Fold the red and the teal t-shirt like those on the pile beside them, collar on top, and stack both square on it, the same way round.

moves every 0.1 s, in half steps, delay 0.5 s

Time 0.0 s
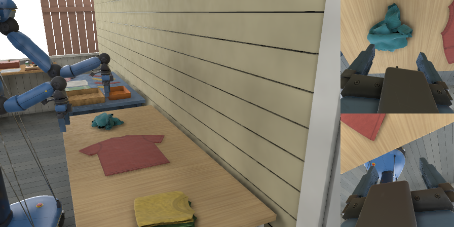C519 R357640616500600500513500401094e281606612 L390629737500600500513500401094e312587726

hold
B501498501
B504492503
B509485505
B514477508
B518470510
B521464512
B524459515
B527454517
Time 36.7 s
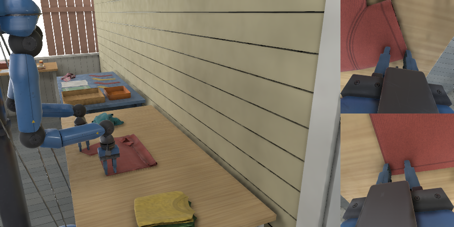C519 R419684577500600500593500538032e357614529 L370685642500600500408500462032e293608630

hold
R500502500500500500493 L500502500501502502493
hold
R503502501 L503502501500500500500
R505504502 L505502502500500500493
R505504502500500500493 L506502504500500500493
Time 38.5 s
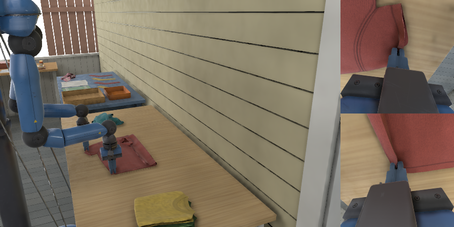C519 R422685578500600500593500538004e359614531 L373685643500600500407500462003e296610630

R507500502498498507500 L516490507498500505500
R510496505497500508500 L525480510498498507500
R510492505495500510500 L530472512497498508500
R512490504495500510500 L533470513497500508500
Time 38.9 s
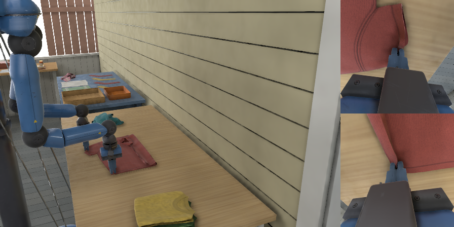C519 R422685578500600500593500538004e359614531 L373685643500600500407500462002e296610630

R512488504495500510500 L533470513497500508500
R510488505495500510500 L534472515497500508500
R511488506495500510500 L534472515498500507500
R510490505494500513500 L533470513498500505500
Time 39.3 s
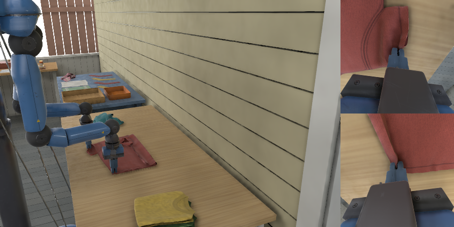C519 R424684579494600498592506538004e363614534 L378681645495600498408495462002e303612630

R512488504496500512500 L531470514498500505500
R512488504495500510500 L533470513498500505500
R512490504495500510500 L533472513500500504500
R513490506495500510500 L536476514500500504500
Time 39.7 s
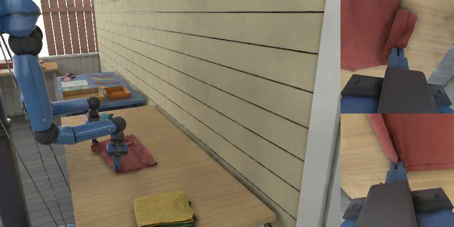C519 R427681580486599495591515538004e369614538 L385674648490599496408489462002e313614632

R513492506494500513500 L538480515498500505500
R513496506494500513500 L539492517497500508500
R515500505494500513500 L539504517495500510500
R513504506496500512500 L538512515494500513500
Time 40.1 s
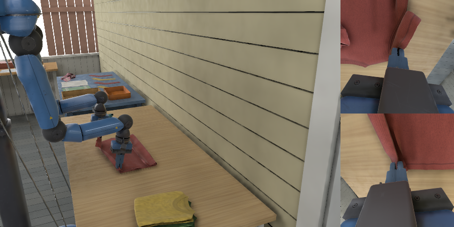C519 R429679581479597492590523537004e374613541 L391669651487599494409485462002e321614634

R513504506495500510500 L536518514494500513500
R513504506495500510500 L534522515494500513500
R512506504495500510500 L534524515496500512500
R512506504496500512500 L536522514495500510500
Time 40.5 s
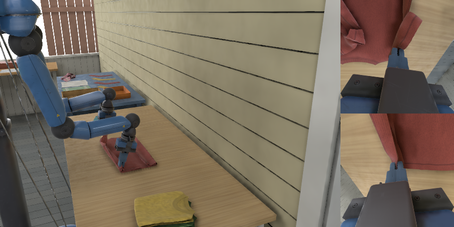C519 R432678582469594487587534536004e384611547 L401666655480598492410479462002e336613638

R513506506496500512500 L536520514495500510500
R513506506494500511500 L536520514497500510500
R513504506494500511500 L536522514497500508500
R513504506495500510500 L536522514497500508500
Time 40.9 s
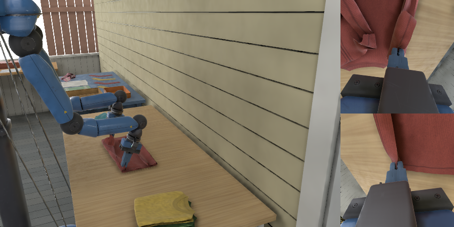C519 R435679583461591484584542535004e392608552 L409671658470595488413468464002e350610643

R510504505495500510500 L536520514497500508500
R510504503497500510500 L528516513496500506500
R507502502498500507500 L518510508498500505500
R503500501 L508504503
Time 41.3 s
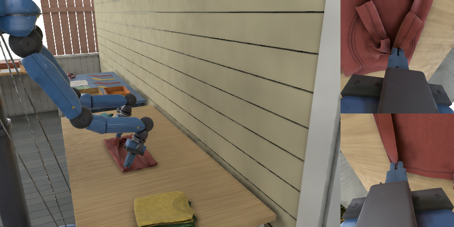C519 R438681585453586481579551533004e402603557 L417676662463592485416460465002e364604647

hold
hold
hold
hold
